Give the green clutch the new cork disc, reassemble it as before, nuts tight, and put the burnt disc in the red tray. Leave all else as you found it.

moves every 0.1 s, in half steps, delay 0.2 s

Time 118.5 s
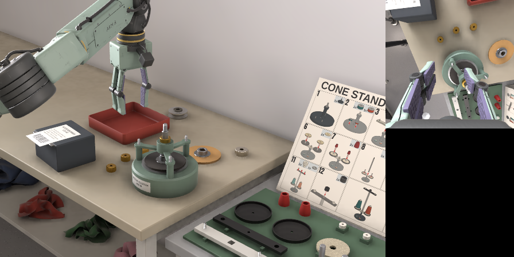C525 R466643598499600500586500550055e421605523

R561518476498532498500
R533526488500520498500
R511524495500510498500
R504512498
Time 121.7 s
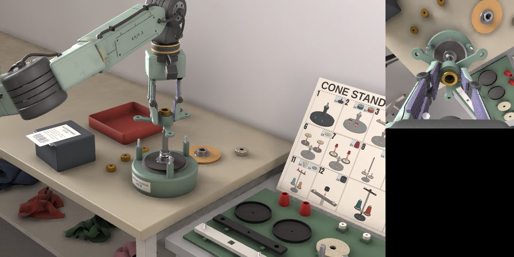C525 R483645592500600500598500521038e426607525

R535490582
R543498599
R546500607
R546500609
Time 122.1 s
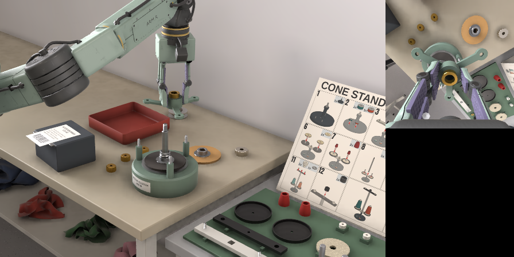C525 R489640606499600500598501521038e435604535

R546500609
R546500611e547498603
R546500611e540496610
R546500611e533500615
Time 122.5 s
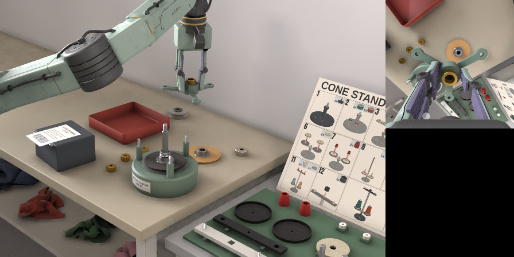C525 R499640629499600500598501521038e449604556

R548506609e527508620
R545514603e519514617
R537538588e514524593
R529562567e512534563
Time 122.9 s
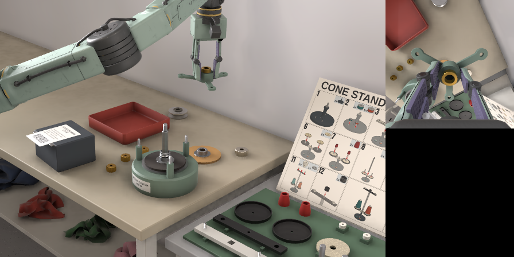C525 R509641653499600500598501521038e456605581

R521580540e513540527
R511592521e514544498
R505598505e516544484
R502600500e513546478
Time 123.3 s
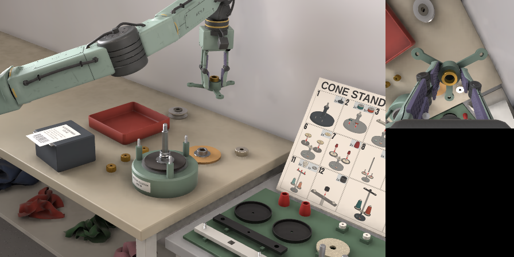C525 R515655666500600500598500521038e459611597

R502594498e512544482
R500582500e508540487
R498564498e507532491
R500544498e503520492
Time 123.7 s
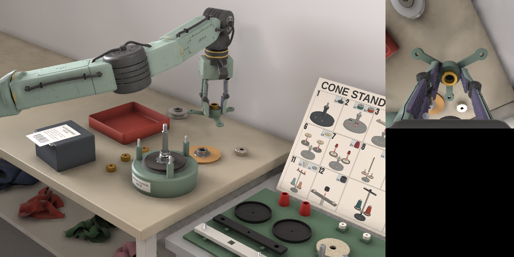C525 R515676666500600500598500521038e462621593

R500528500
R500518500
hold
R500502500
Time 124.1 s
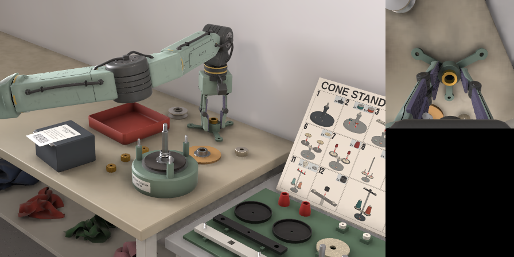C525 R515685666500600500598500521038e463626592

hold
hold
R500500500500500500516
hold
hold
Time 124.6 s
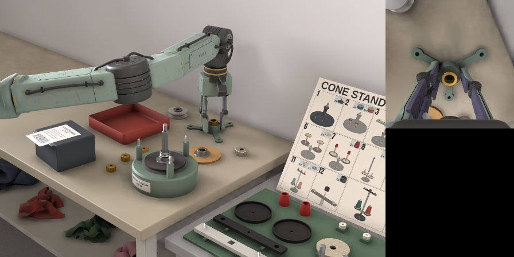C525 R515685666500600500598500521038e463627592

hold
hold
hold
R500494500
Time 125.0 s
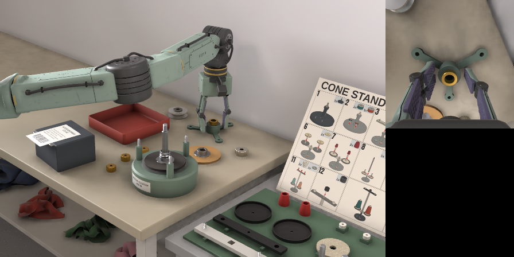C525 R515685666500600500598500521055e463627592

R500482500
R500462500
R500442500
R500422500500500500487e491460507
R500404500e488450514
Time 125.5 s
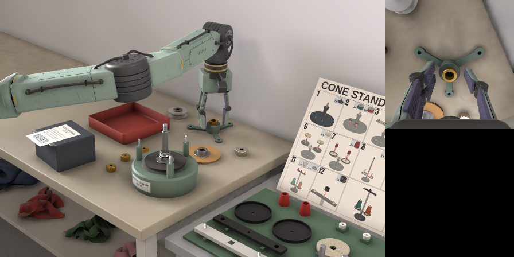C525 R515681666500600500598500521055e463625592

R498392496e486448516
R495386489e485446512
R488398471e484450488
R477416446
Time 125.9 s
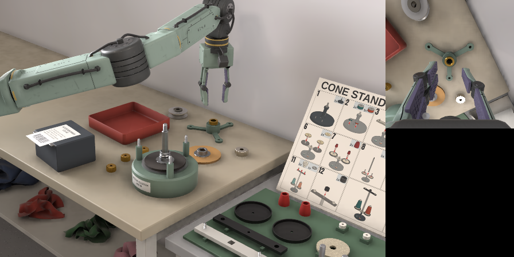C525 R515662666500600500598500521042e461615594

R468448423
R462474406e481478394
R456492395
R454498391
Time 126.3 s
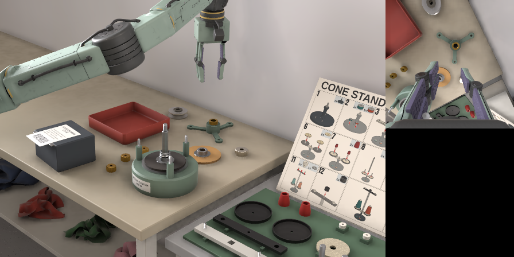C525 R510644655501600500598499521042e458607585

R454502389e464500388
R454502391e454498393
R454502389e449502398
R454502389e445508402
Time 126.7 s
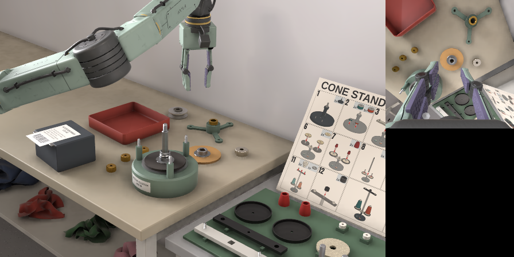C525 R501643632501600500598499521042e451605560

R454502393e442510411
R454502395e439512417
R460506404e440516427
R468512425e451516444
